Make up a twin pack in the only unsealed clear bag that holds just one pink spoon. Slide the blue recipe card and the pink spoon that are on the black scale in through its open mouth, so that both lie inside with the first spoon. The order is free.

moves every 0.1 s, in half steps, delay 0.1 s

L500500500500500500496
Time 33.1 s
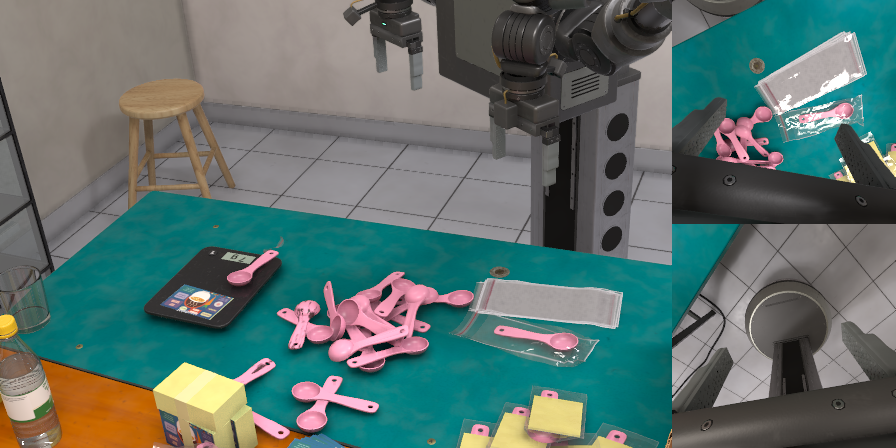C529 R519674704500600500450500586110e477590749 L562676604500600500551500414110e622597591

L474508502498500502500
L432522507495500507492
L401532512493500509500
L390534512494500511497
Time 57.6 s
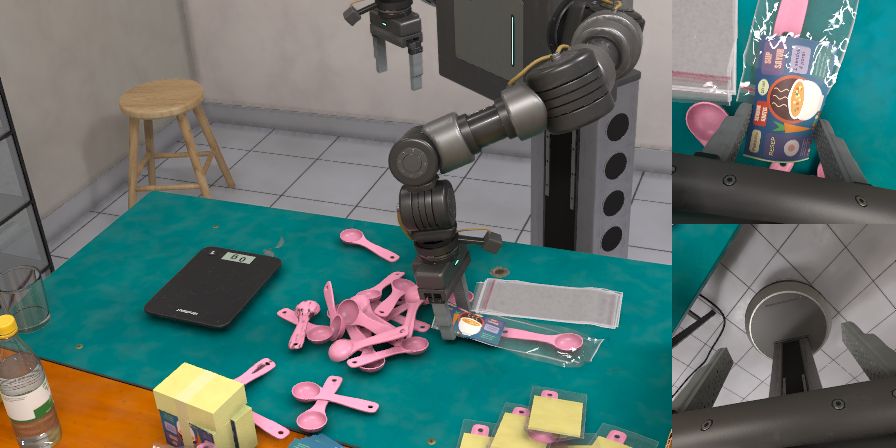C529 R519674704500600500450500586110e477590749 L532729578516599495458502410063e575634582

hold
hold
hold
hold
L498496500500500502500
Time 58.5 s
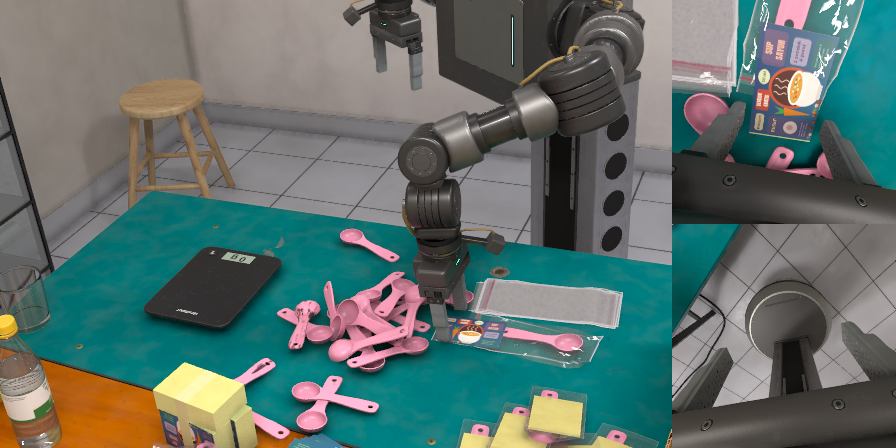C529 R519674704500600500450500586110e477590749 L529728579507600497460500409075e579634581

L472492513506498511500
hold
L498500500500500502500
hold
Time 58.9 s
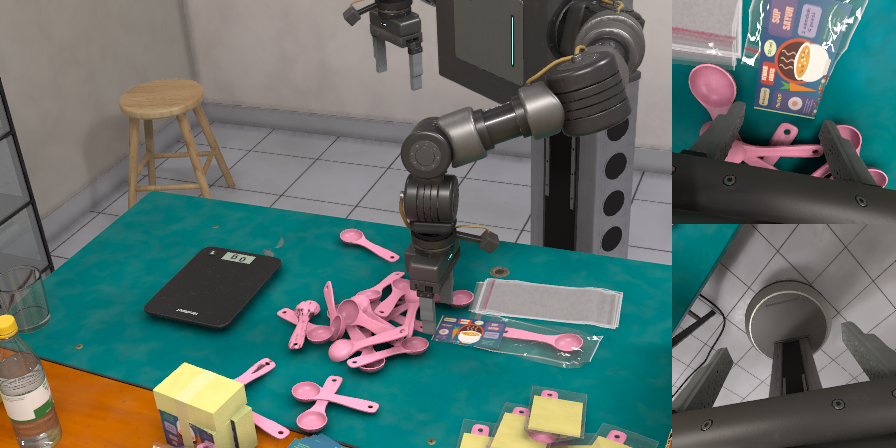C529 R518674704500600500450500586110e477590749 L525726581500600500461500408075e581634580

hold
L498512500500496500500
L496524501500494500500
L496528501
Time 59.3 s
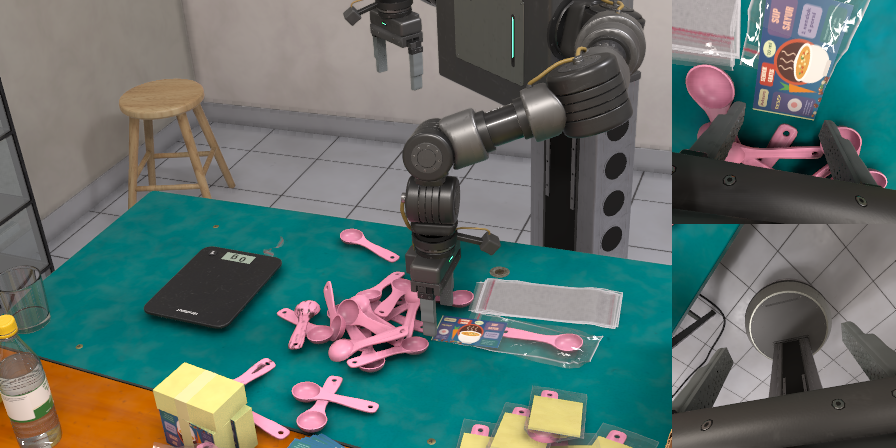C529 R519674704500600500450500586110e477590749 L525728581500600500462500408075e581635580

L498522500
hold
L500504500
L500502500
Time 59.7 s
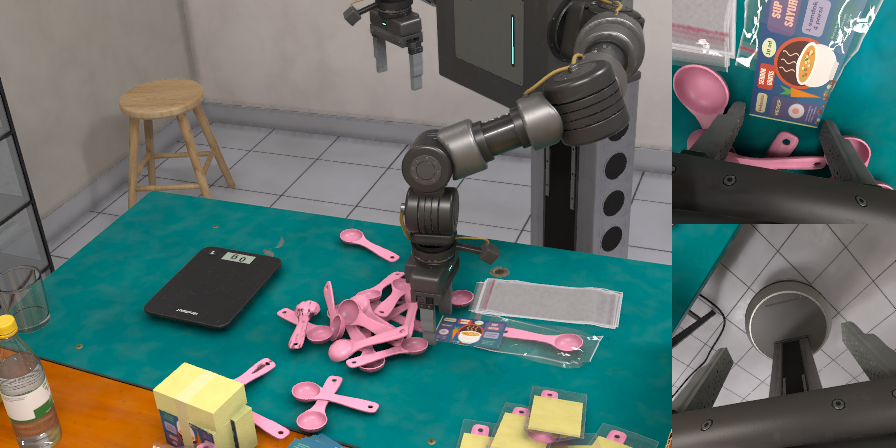C529 R519674704500600500450500586110e477590749 L524731581500600500463500407075e580638580

hold
hold
L500502500500500500491
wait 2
L500502500500500500497
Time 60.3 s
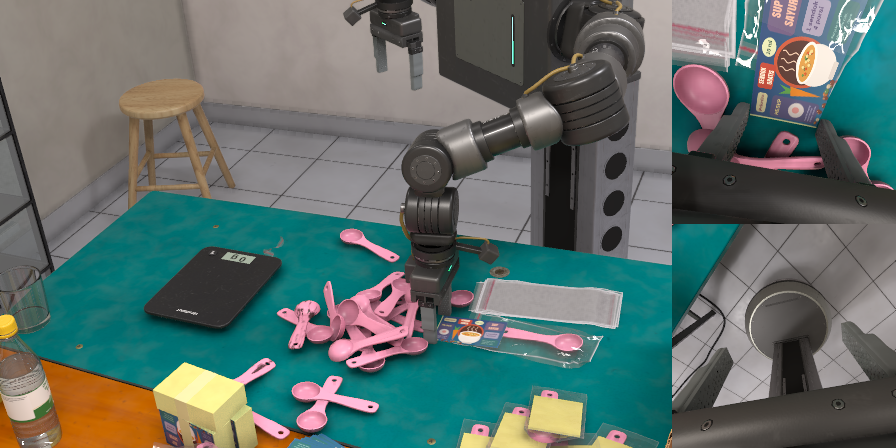C529 R519674704500600500450500586110e477590749 L524731581500600500463500407068e580638580

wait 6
L500500500
hold
hold
hold
hold
L508492499496504503500
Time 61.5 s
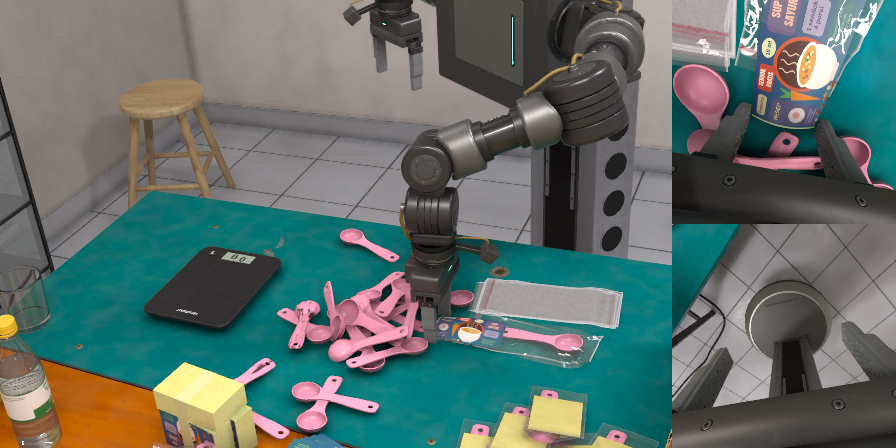C529 R519674704500600500450500586110e477590749 L524731581500600500463500407065e580638580

L518484497493508507500
L524478496491510509500
L526480496491508509500
L525486494495508505500
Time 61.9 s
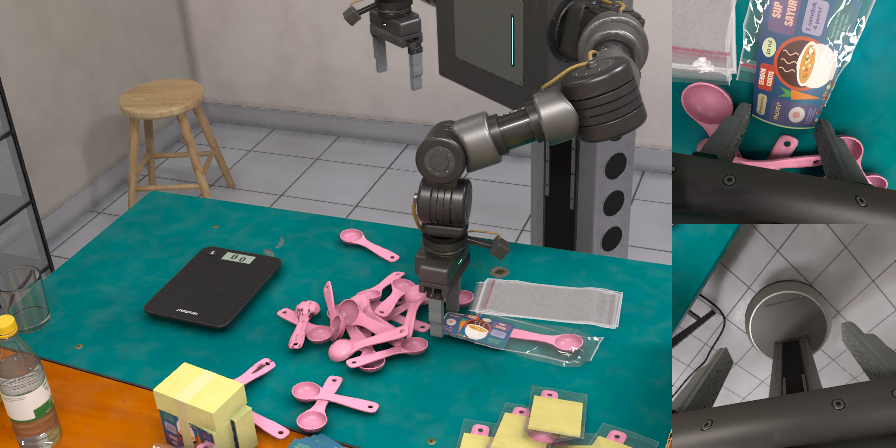C529 R519674704500600500450500586110e477590749 L528728580495600495458494409065e586636578

L527494494498510502500
L529498491500510500500
L531500491500508500500
L531500489
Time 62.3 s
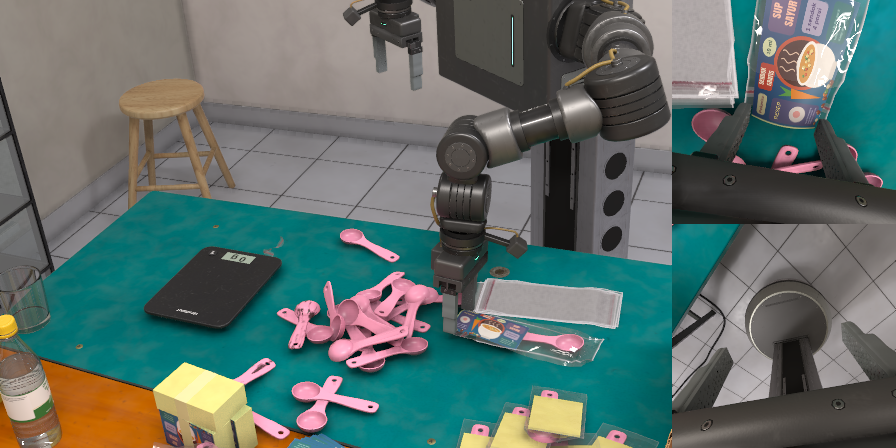C529 R519674704500600500450500586110e477590749 L533727579493600494452491412065e594636577

L528502487500502498500
L528502485497502496500
L526502486
L517500491
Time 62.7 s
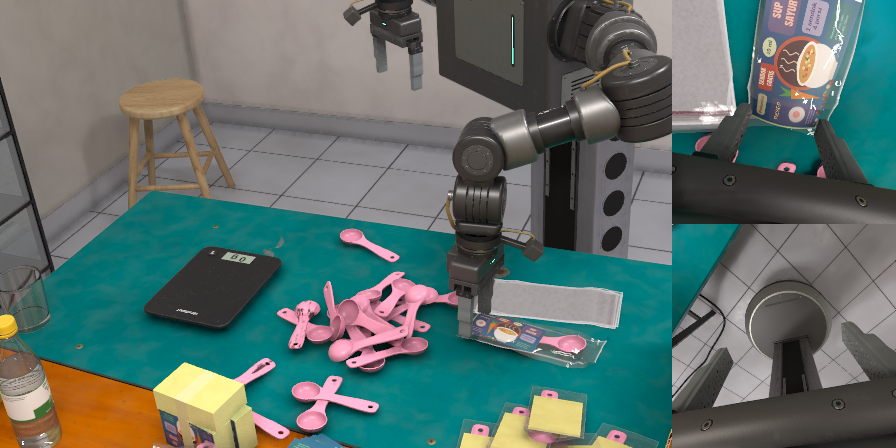C529 R519674704500600500450500586110e477590749 L539727576494600493450491414065e599636576

L508500497
hold
hold
L500508502
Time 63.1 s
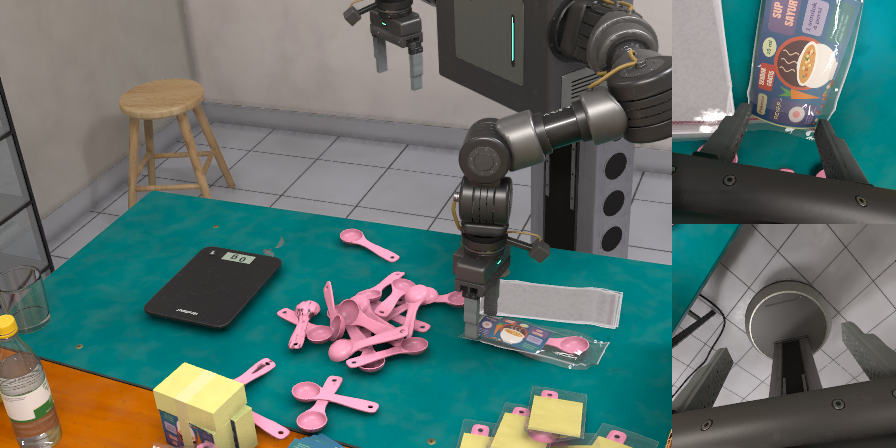C529 R519674704500600500450500586110e477590749 L541727575494600493450491414065e601636575

L500514502500500500509
L500512500
hold
hold
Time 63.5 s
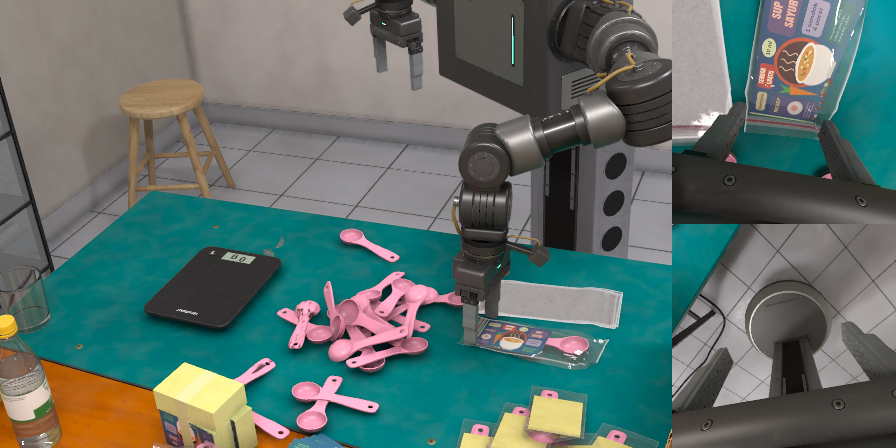C529 R519674704500600500450500586110e477590749 L541730575494600493450491414074e601637575

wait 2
L500498500
L500488500
L498474502
L496468503
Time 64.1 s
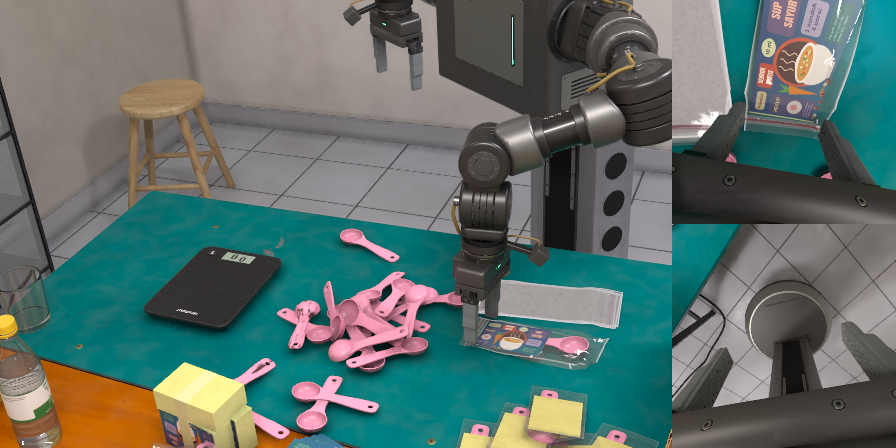C529 R519674704500600500450500586110e477590749 L541729575494600493450491414074e601637575

L496470503e500482502
L498480502e500486502
Le498490502
hold
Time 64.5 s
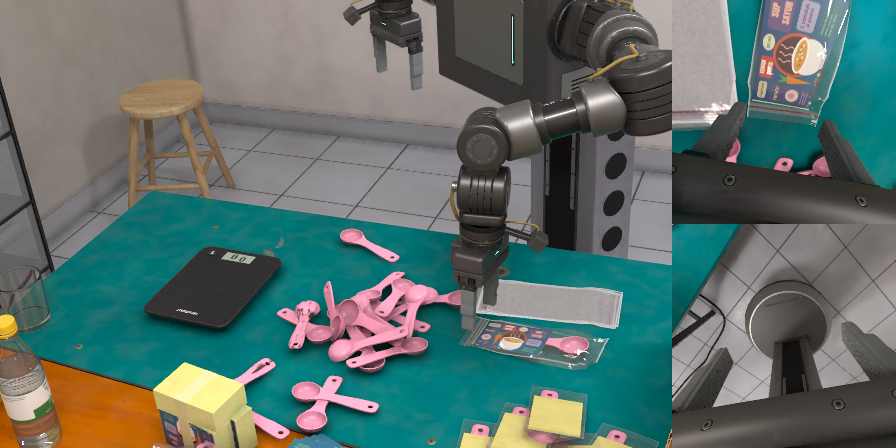C529 R519674704500600500450500586110e477590749 L540723576494600493450491414074e601634576

hold
L500500500
L487484510500506498494
L464458528499516494500
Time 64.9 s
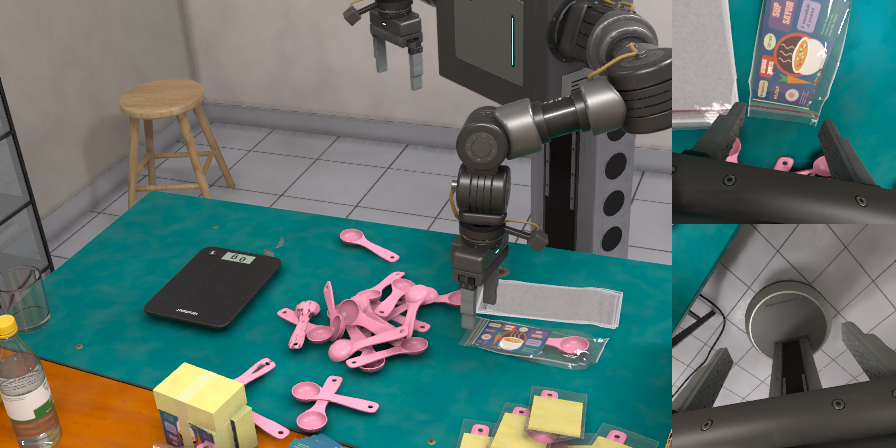C529 R519674704500600500450500586110e477590749 L540723576494600493450491414074e601633576

L447444551496522490492e427448522
L444454568494524489500e414440530
L448472579494524489500e410452535
L451488587494524491500e409472537
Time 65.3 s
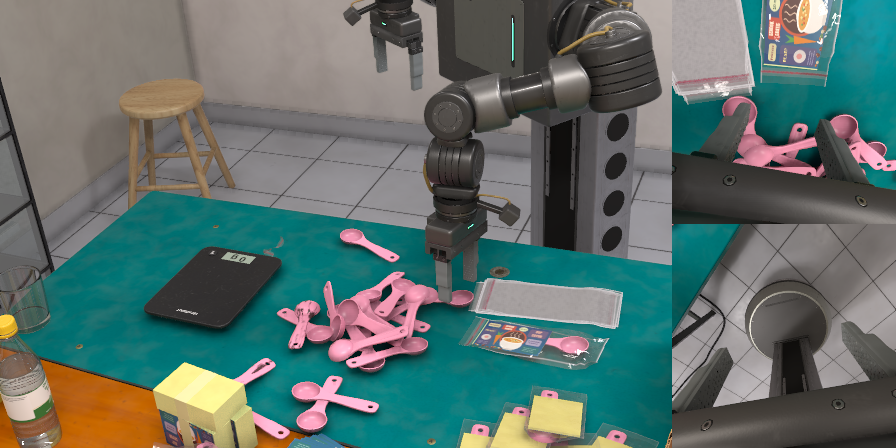C529 R519674704500600500450500586110e477590749 L532714585499600491439492421066e589625580

L452498593494524491500e404470546
L452500595494524491500e400464557
L452498595494524491500e403470562
L453498597494524491500
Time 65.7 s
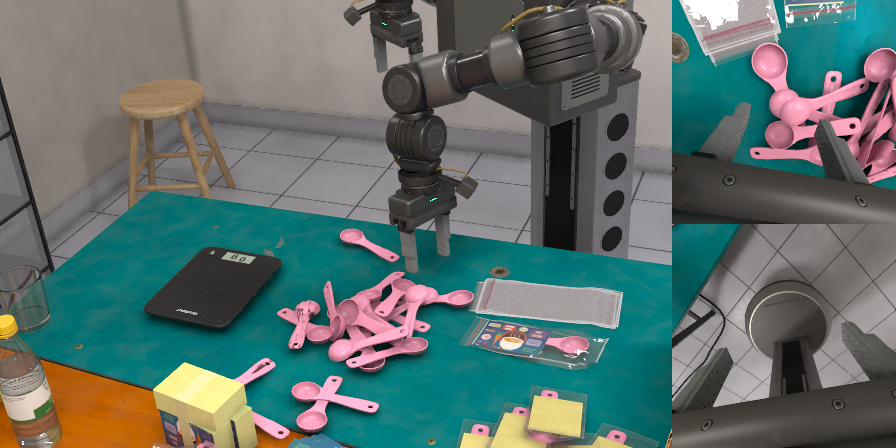C529 R519674704500600500450500586110e477590749 L522713603503599487426494433066e569618589

L452502595494524491500
L450504591494524491500
L448510589493524493500e411490591
L445518586493524493500e415486603
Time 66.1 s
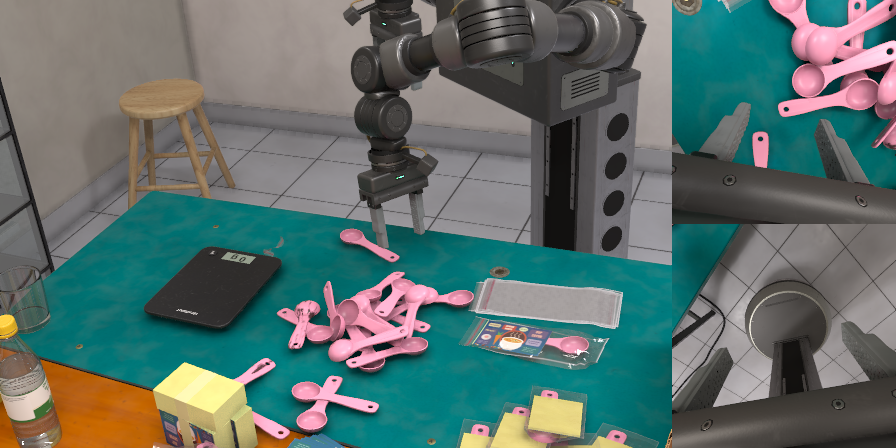C529 R519674704500600500450500586110e477590749 L512713623508598481415497447066e549616604

L442522582491524493500e420500604
L440526581491524493500e425520601
L438530581491524493500e431530602
L438528579491524495500e440530607
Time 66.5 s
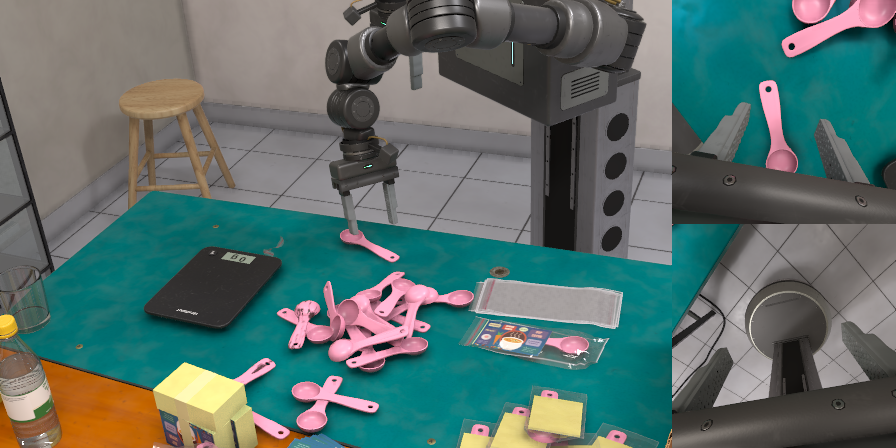C529 R519674704500600500450500586110e477590749 L500717640509596474407498463066e532616625

L454522564493520497500
L477510534
hold
hold
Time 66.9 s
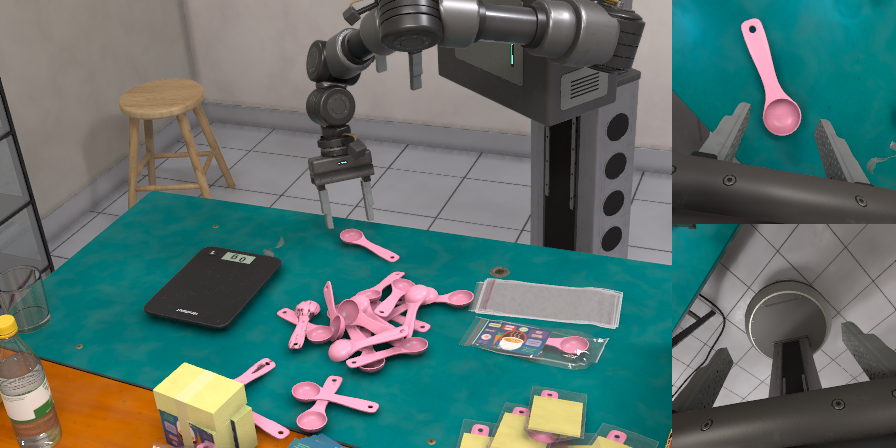C529 R518674704500600500450500586110e477590749 L490722653508594468403500475066e523621642

hold
L500520500500498500500
L500538502500496500490
L500542500500496500500
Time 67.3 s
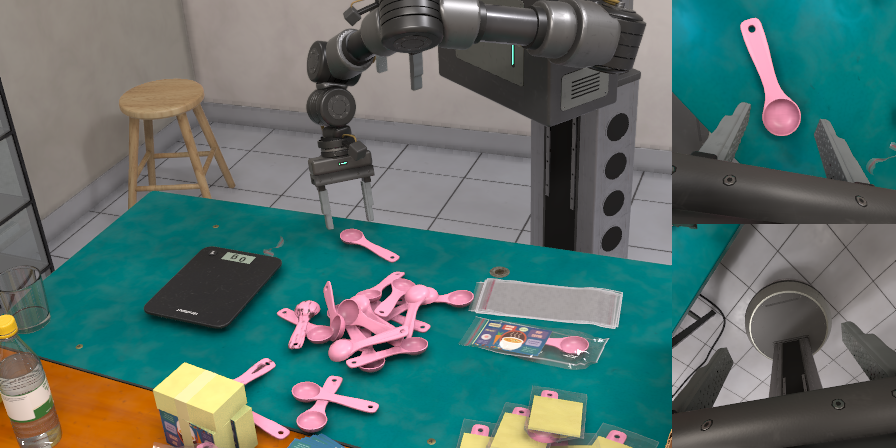C529 R519674704500600500450500586110e477590749 L490723653508595468403500475066e523622642

L500530500
L500516500
hold
L500500500
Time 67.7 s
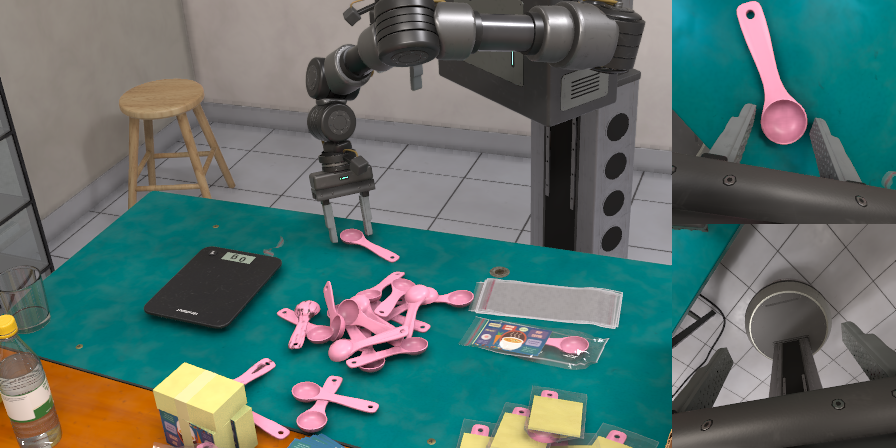C529 R519674704500600500450500586110e477590749 L490730653508595469404500473056e521627642

hold
hold
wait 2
L500500500500500500497
L500500500500500500496
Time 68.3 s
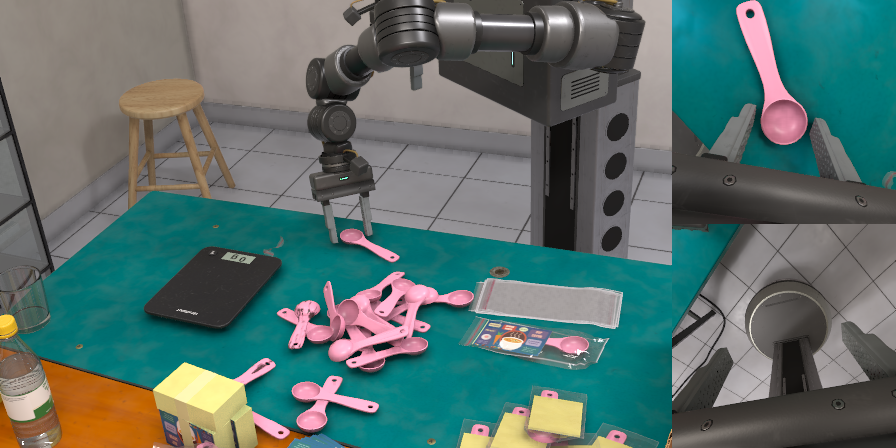C529 R519674704500600500450500586110e477590749 L490730653508595469404500473056e521627642

L500500500500500500497
hold
L500500500500500500497
hold
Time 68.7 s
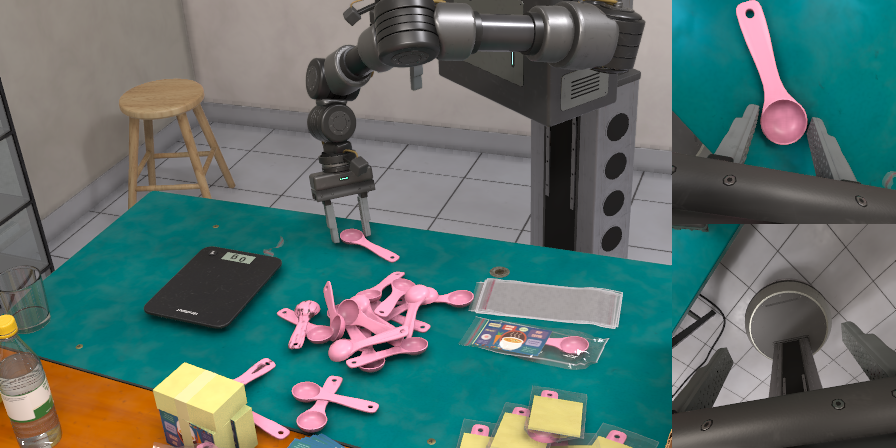C529 R519674704500600500450500586110e477590749 L490730653508595469404500473050e521628642

L500500500500500500497
hold
L500500500500500500497
hold
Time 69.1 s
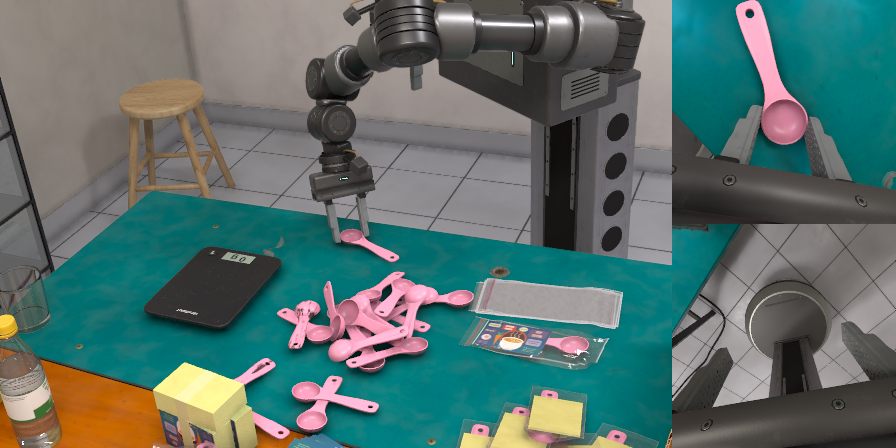C529 R519674704500600500450500586110e477590749 L490730653508595469404500473043e521628642

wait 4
L504456499504494499500
L505418495508490499500
L509410478512488500500e536432460
L512430460512490500500
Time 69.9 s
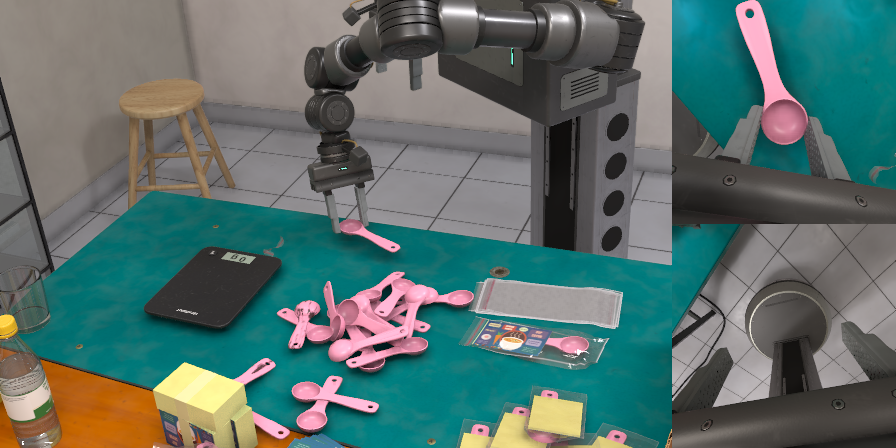C529 R518674704500600500450500586110e477590749 L491722652510595471405501470043e524622640

L512458433512488500500
L514482411510488500500
L516496398511488502500
L516498396511490502500
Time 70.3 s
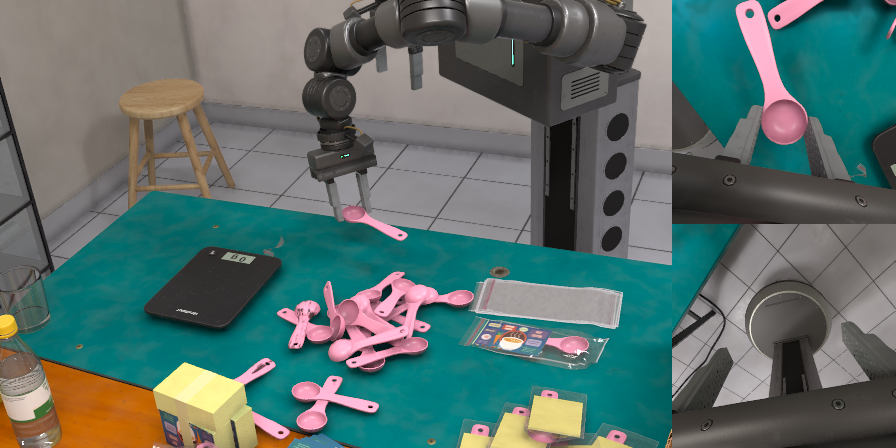C529 R519674704500600500450500586110e477590749 L493712640511597480407503462043e532615627

L516498398511490502500
L516498400510488500500e545504440
L514496398511488502500e544502446
L514496397511488502500e541504453
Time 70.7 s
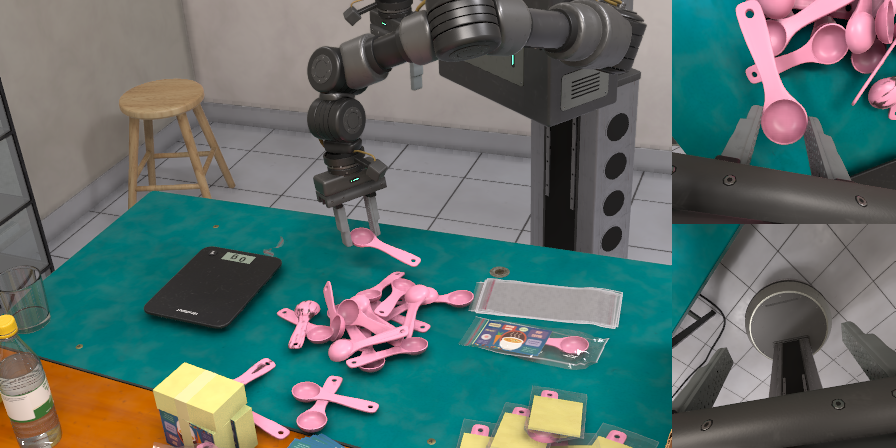C529 R519674704500600500450500586110e477590749 L497711616511599490411505454043e544616609

L516498398511488502500
L516498398511490502500
L519500404511490502500e527528463
L524506411510488500500e525534466
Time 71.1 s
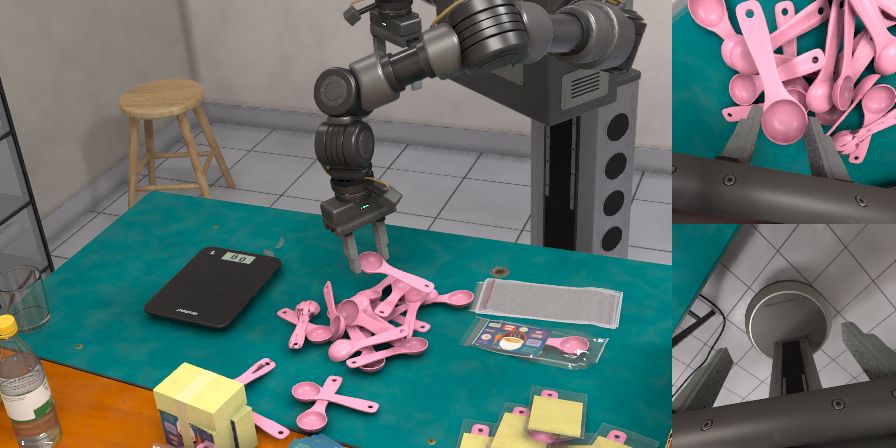C529 R519674704500600500450500586110e477590749 L499711597510599498414508449043e550618602

L533518430508488501500e527528467
L539528453507492503500
L548536470507492503500
L549538480507492503500
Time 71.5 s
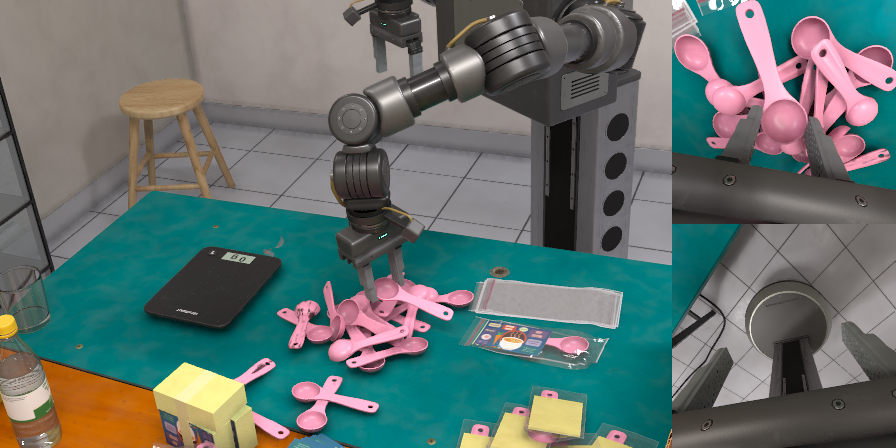C529 R518674704500600500450500586110e477590749 L506714582509599505418510443043e556623595

L532526487
L512510496
L500500502500500500500
hold
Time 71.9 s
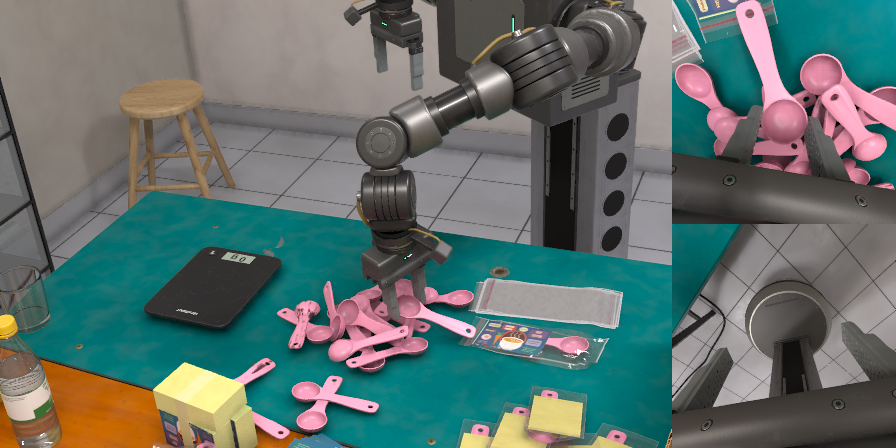C529 R519674704500600500450500586110e477590749 L513720579507599509420511441043e563627590

hold
L506508497
L512516496
L514514496
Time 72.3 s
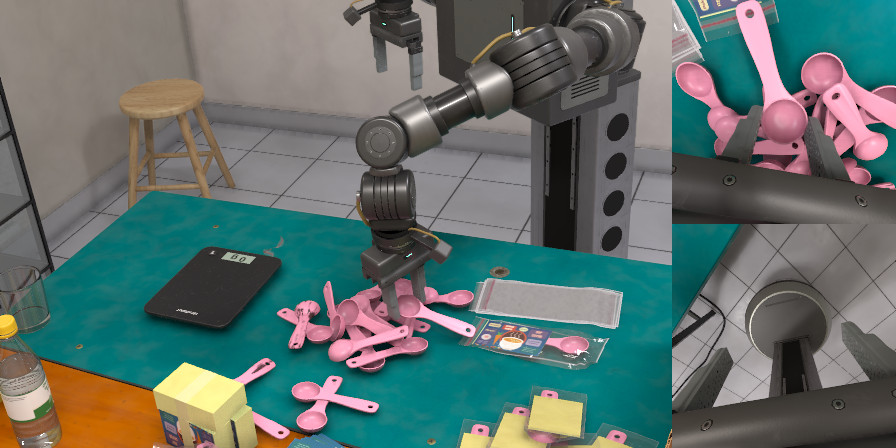C529 R519674704500600500450500586110e477590749 L513720579507599509420511441043e563627589

L514506496
L517502491
L523500490
L521502495494500499500
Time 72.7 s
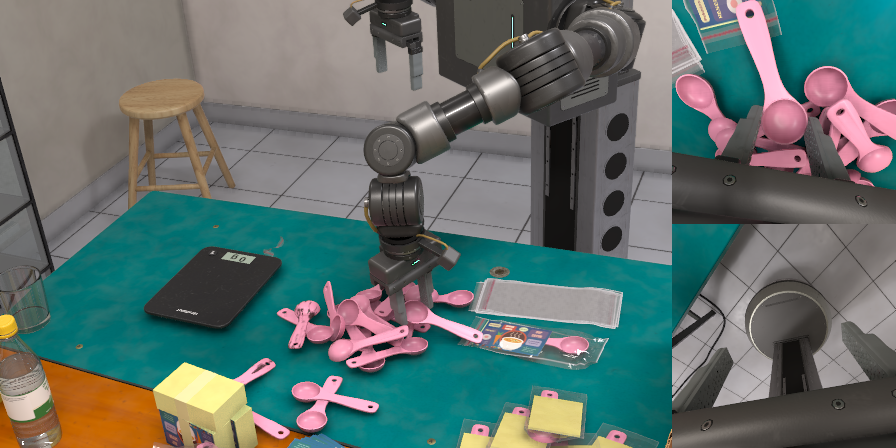C529 R519674704500600500450500586110e477590749 L516722578507599509420511441043e566628588

L518504499485500496500
L514506502479500497500
L511506502479498497500
L507502503486498498500
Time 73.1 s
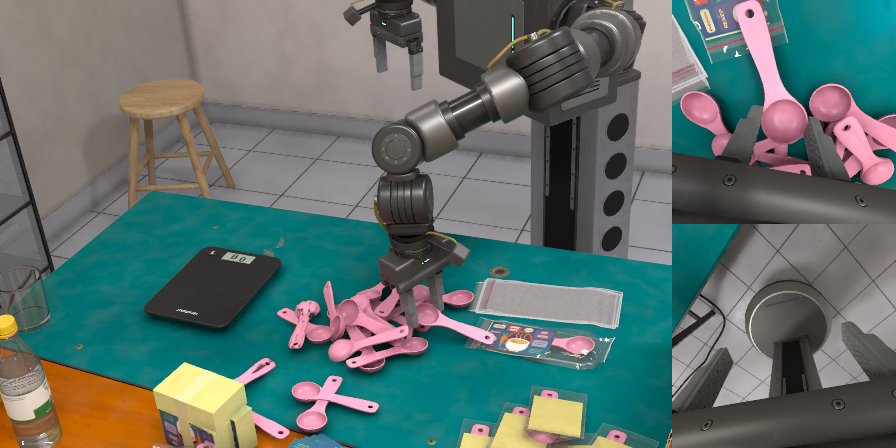C529 R519674704500600500450500586110e477590749 L520723577509600500420507440043e569627586

hold
L502500500
hold
hold
hold
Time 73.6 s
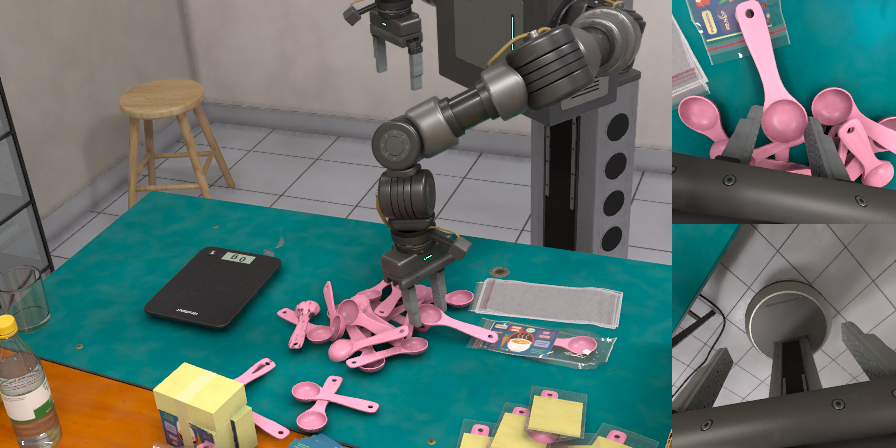C529 R519674704500600500450500586110e477590749 L521724578509599494421504439043e569626587

L506504511492506499500
L513508520481510497500
L516508526477512498500
L516508526477510498500
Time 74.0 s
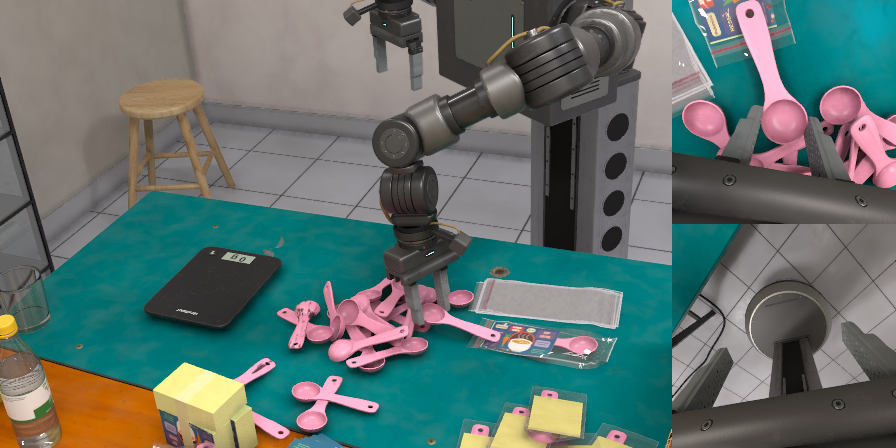C529 R519674704500600500450500586110e477590749 L522725580510598485418500442043e568626587

L511512520479508495500
L508516513481506495500
L504518510483504495500
L503516508485504494500
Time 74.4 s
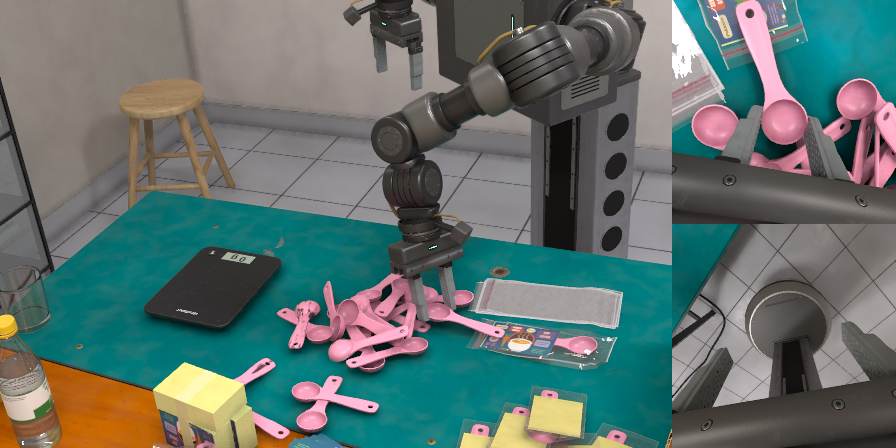C529 R519674704500600500450500586110e477590749 L525727584511595471415494447043e564626589

L501510504489502496500
L500504502
hold
hold
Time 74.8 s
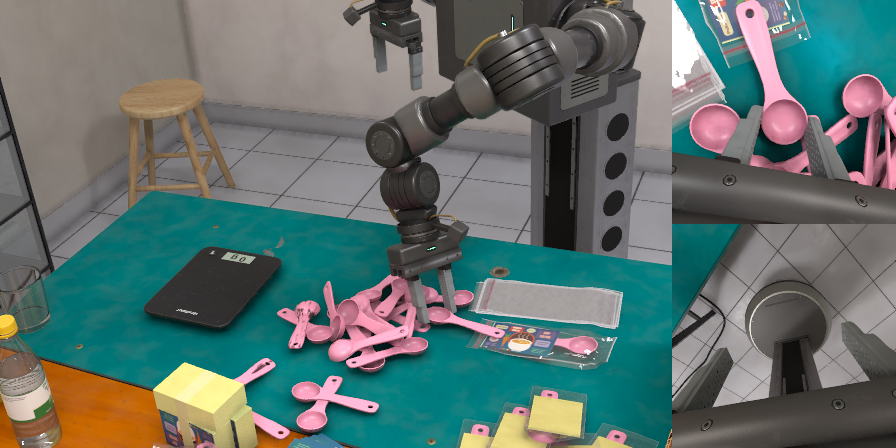C529 R519674704500600500450500586110e477590749 L525729585513593465414493449043e559627592

L500500500500500500509
hold
hold
hold
hold
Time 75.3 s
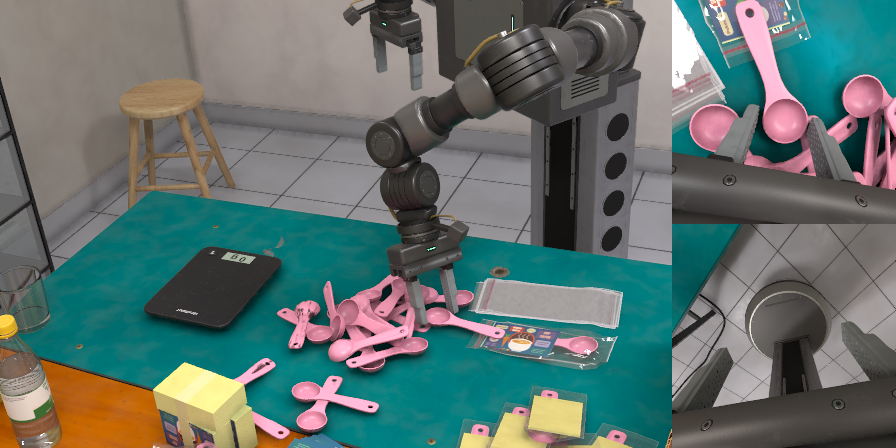C529 R519674704500600500450500586110e477590749 L525729585513593465414493449052e559627592

hold
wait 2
L502488500500500502500
L506470497503496504500
L517468491509486507508
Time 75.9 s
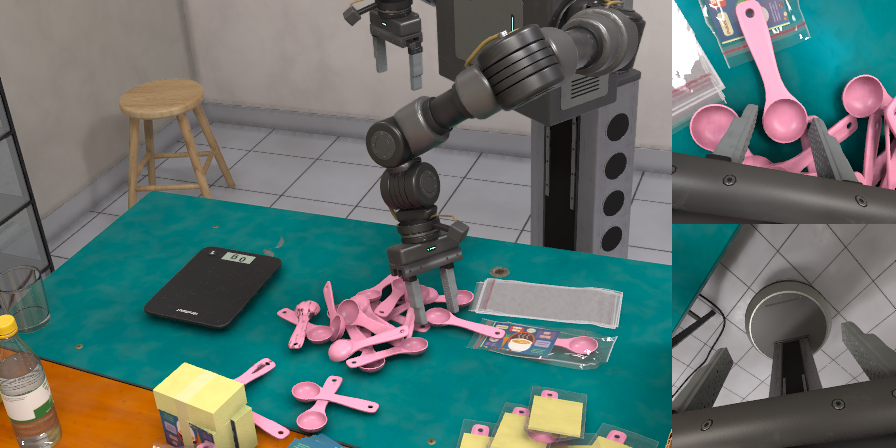C529 R519674704500600500450500586110e477590749 L525729585513593465414492449052e560627592

L532482483521472515500
L543496475528462520510
L548502470530456522500
L546502470530456524507
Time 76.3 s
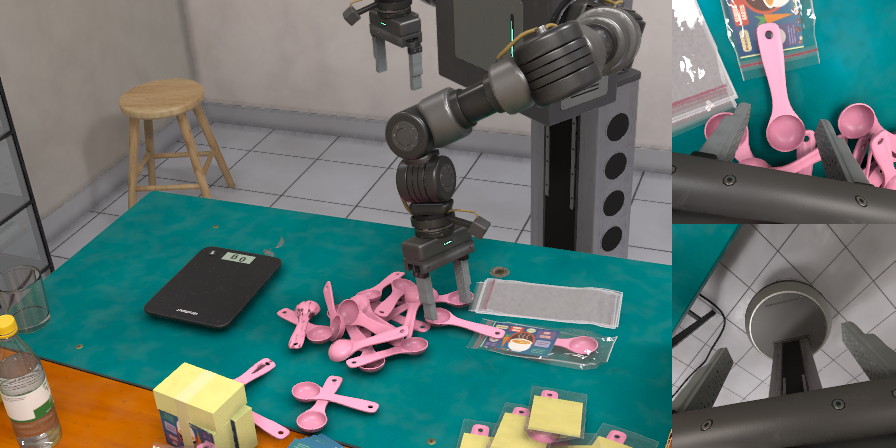C529 R519674704500600500450500586110e477590749 L532724581508598481428493431066e580626582

L545500475528456524500
L543504475523462519500e605538473
L535516478516474514500e578542481
L526520486511486506500e545526491
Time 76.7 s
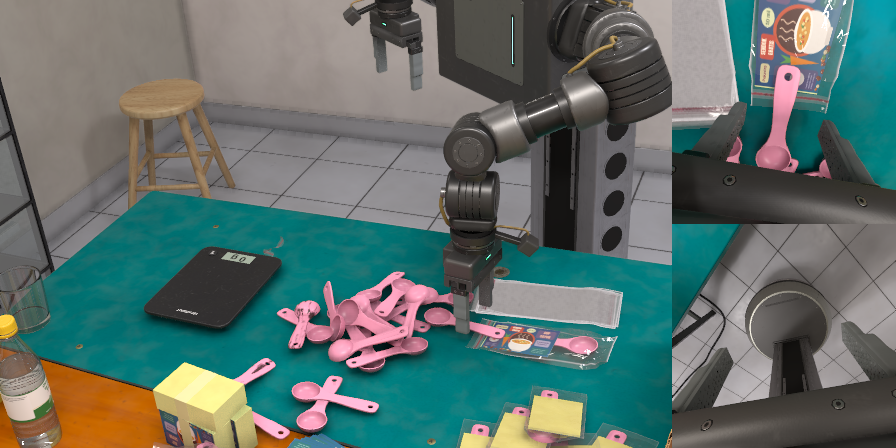C529 R519674704500600500450500586110e477590749 L539725576497600499449497414073e597631577

L511510494505494503500e520510497
L502502500
hold
hold
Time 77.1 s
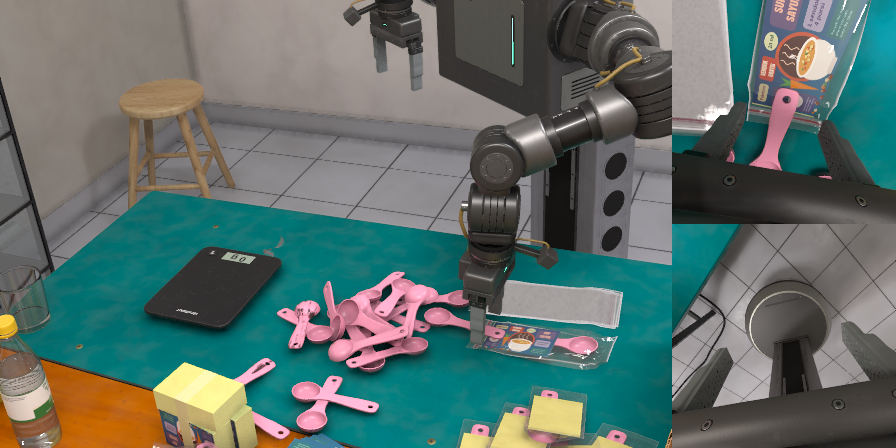C529 R519674704500600500450500586110e477590749 L543727574494600503455500411073e604635576

L502508500500502502500
L504514501503502504500
L504518501503500504500
L502516500
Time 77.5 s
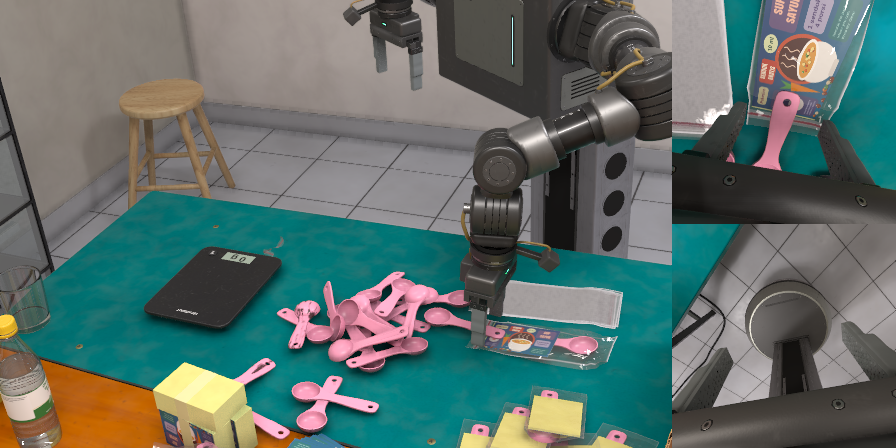C529 R519674704500600500450500586110e477590749 L543729574492600504455500411073e605636575

L500510500
hold
hold
hold
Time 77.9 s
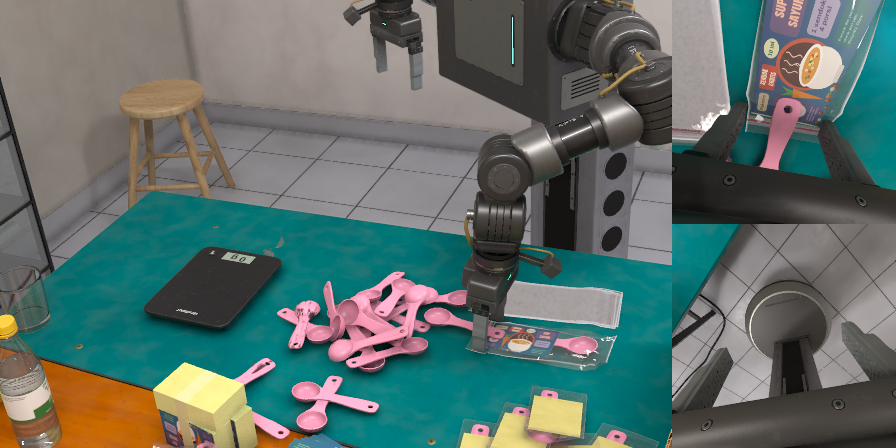C529 R519674704500600500450500586110e477590749 L543731574491600504455500411073e605637575

L506500497
L513500494
L519500491
L523500490
L522502488
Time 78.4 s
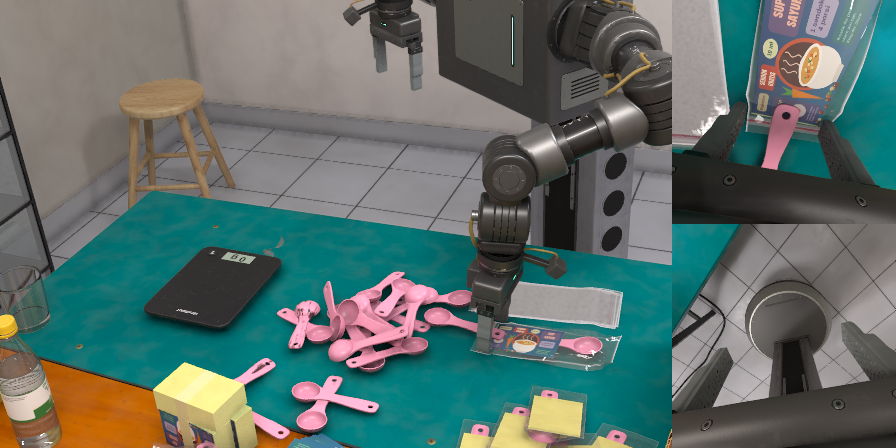C529 R519674704500600500450500586110e477590749 L546731573492600504455500411073e607637575

L522502488
L517500491
hold
hold
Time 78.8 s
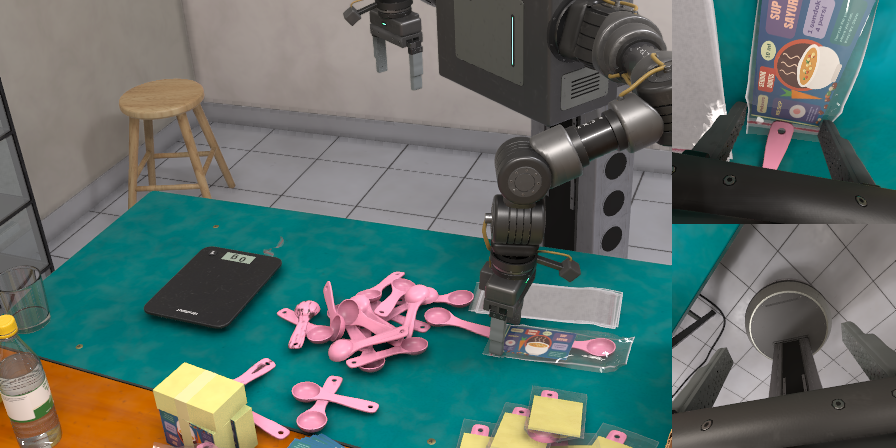C529 R519674704500600500450500586110e477590749 L550731571491600504455500411073e612638575

hold
hold
hold
hold
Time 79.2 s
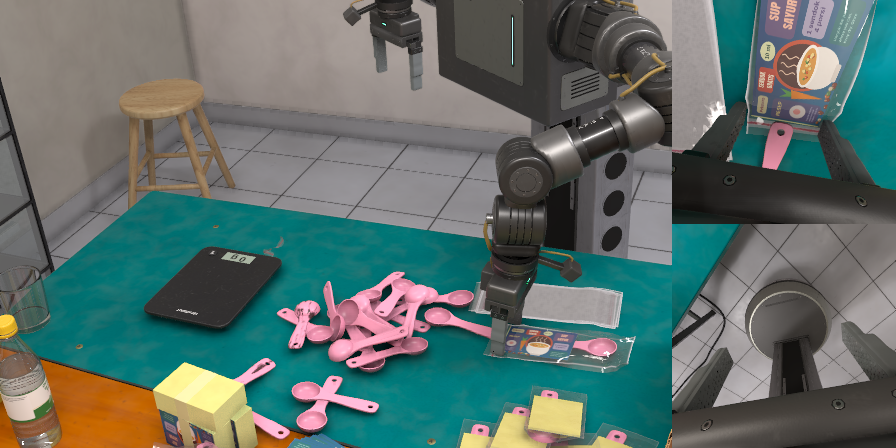C529 R519674704500600500450500586110e477590749 L550731570492600504455500411073e612638575

L502500500500498500500
L502502500500494500500
L502502500500492500490
L502502500500494500490
L500500500500498500490
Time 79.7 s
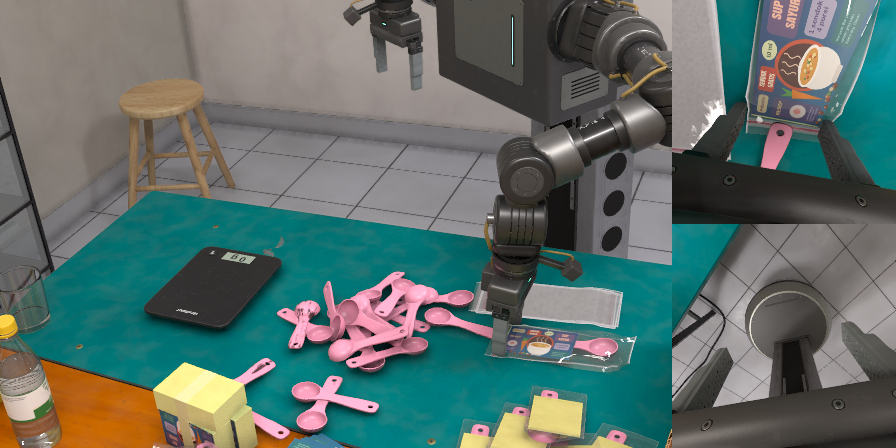C529 R519674704500600500450500586110e477590749 L550731570491600504458500409073e612638575

L500500500
hold
L500502500
hold
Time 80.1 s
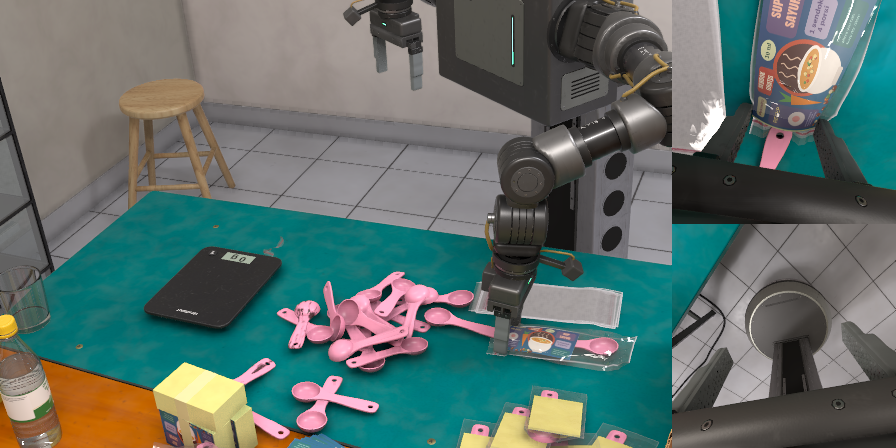C529 R519674704500600500450500586110e477590749 L550731570491600504459500409063e612638575

hold
L500494500
L500490500502498500500
hold
